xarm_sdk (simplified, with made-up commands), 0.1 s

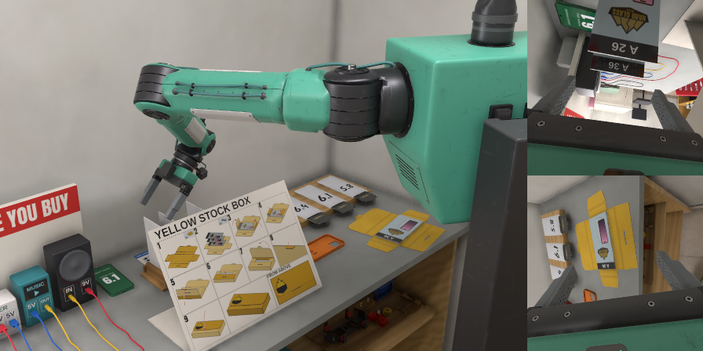R 468 -224 162, 67 9 -74, -61 -51 -61, 110. L 525 598 218, -35 59 -72, -86 -51 -1, 105. Base. Camera -931 629 926, 90 -19 -40, -21 -98 -1
right.set_servo_cartesian([467.8, -224.4, 162.1, -140.7, -16.8, -63.1])
right.set_gripper_position(850)
left.set_servo_cartesian([525.3, 598.3, 217.7, -179.5, 43.6, -58.9])
left.set_gripper_position(815)
base.move(0.0, 0.0, 0.0)

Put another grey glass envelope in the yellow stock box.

right.set_servo_cartesian([468.0, -224.9, 161.7, -140.7, -16.8, -63.1])
left.set_servo_cartesian([521.9, 603.6, 214.1, -179.3, 45.2, -58.9])
